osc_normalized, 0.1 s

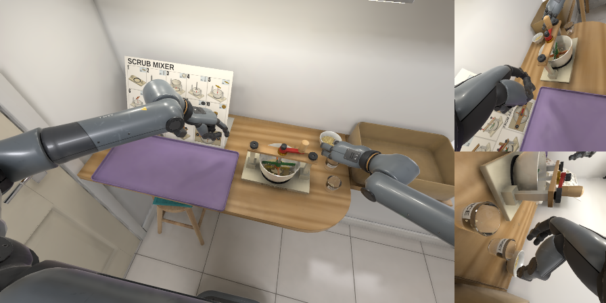R 656 -270 93, 73 -15 -66, 21 98 1, 62, tips 17 8 124, 27 86 125, 6 86 125, -13 40 66. L 561 166 171, -2 0 -100, -68 73 1, 0, tips 35 -78 94, 29 -110 120, 6 -41 65, -13 -37 59. Base. Head 11 53. Camera 123 14 710, 59 12 -80, 20 -98 0

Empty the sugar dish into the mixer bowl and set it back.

[0.080, -0.001, 0.048, -0.002, 0.006, -0.031, -0.49, 0.001, -0.030, 0.000, 0.004, 0.027, 0.000, 0.000, 0.027, 0.000, 0.000, 0.000, 0.000, 0.000, 0.000, 0.000, 0.000, 0.000, 0.000, 1.00, 0.000, 0.000, 0.000, 0.000, 0.000, 0.000, 0.000, 0.000, 0.000, 0.000, 0.000, 0.000, 0.000, 0.000, 0.000, 0.000, 0.000]
